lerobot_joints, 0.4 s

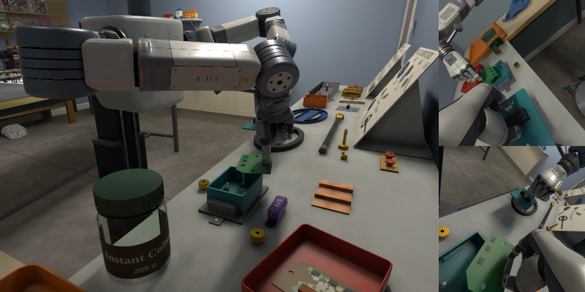R joints 90 48 -94 91 122 -69 -69, 528 -164 109, 5 -2 -100, -25 97 -3, 16, tips 15 25 124, 15 66 125, 7 45 63, -10 42 57, -22 42 51. L joints 113 46 -119 118 -59 40 143, 429 79 123, 0 0 -100, 0 100 0, 9, tips 16 -30 124, 16 -63 125, 7 -45 62, -11 -43 56, -22 -41 51. Torso joints 732. Camera 708 -724 354, -44 82 -35, 88 47 -1
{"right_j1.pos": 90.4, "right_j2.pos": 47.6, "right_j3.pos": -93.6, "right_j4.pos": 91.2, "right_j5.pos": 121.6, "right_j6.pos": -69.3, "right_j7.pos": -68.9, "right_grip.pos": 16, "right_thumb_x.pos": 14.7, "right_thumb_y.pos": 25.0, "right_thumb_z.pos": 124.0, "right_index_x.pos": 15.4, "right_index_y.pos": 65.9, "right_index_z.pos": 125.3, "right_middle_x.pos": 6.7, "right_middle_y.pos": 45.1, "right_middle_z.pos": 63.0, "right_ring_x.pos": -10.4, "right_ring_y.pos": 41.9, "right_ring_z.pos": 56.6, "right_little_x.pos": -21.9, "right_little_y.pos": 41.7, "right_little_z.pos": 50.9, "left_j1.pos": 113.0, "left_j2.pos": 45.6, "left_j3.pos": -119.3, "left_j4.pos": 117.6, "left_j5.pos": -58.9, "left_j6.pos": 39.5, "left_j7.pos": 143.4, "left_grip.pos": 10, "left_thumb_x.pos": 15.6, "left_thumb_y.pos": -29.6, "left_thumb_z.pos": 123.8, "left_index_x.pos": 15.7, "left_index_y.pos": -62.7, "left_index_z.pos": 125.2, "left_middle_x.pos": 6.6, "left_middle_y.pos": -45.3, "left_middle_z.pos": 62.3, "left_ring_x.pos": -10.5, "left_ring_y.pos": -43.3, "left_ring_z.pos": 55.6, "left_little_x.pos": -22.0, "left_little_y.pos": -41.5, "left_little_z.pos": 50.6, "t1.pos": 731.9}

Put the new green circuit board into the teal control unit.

{"right_j1.pos": 89.6, "right_j2.pos": 58.7, "right_j3.pos": -95.5, "right_j4.pos": 101.2, "right_j5.pos": 118.9, "right_j6.pos": -61.1, "right_j7.pos": -57.2, "right_grip.pos": 0, "right_thumb_x.pos": 15.6, "right_thumb_y.pos": 38.8, "right_thumb_z.pos": 120.5, "right_index_x.pos": 17.1, "right_index_y.pos": 52.2, "right_index_z.pos": 121.1, "right_middle_x.pos": 6.7, "right_middle_y.pos": 45.1, "right_middle_z.pos": 62.9, "right_ring_x.pos": -10.2, "right_ring_y.pos": 42.8, "right_ring_z.pos": 55.8, "right_little_x.pos": -21.4, "right_little_y.pos": 41.4, "right_little_z.pos": 51.2, "left_j1.pos": 113.1, "left_j2.pos": 45.6, "left_j3.pos": -119.3, "left_j4.pos": 117.5, "left_j5.pos": -58.8, "left_j6.pos": 39.6, "left_j7.pos": 143.3, "left_grip.pos": 0, "left_thumb_x.pos": 16.2, "left_thumb_y.pos": -39.7, "left_thumb_z.pos": 120.9, "left_index_x.pos": 17.2, "left_index_y.pos": -51.8, "left_index_z.pos": 122.1, "left_middle_x.pos": 6.6, "left_middle_y.pos": -45.3, "left_middle_z.pos": 62.3, "left_ring_x.pos": -10.3, "left_ring_y.pos": -42.8, "left_ring_z.pos": 55.7, "left_little_x.pos": -21.5, "left_little_y.pos": -41.5, "left_little_z.pos": 50.5, "t1.pos": 731.8}
